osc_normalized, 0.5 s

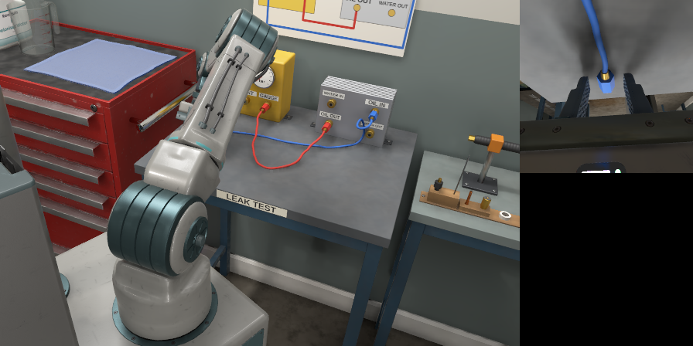R 411 389 21, -50 -17 -85, 34 -94 -1, 42. Base. Camera -205 -432 654, 61 56 -56, 71 -71 5

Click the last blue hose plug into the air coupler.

[-0.010, -0.002, -0.018, -0.002, 0.001, 0.014, 0.97, 0.000, 0.000, 0.000]
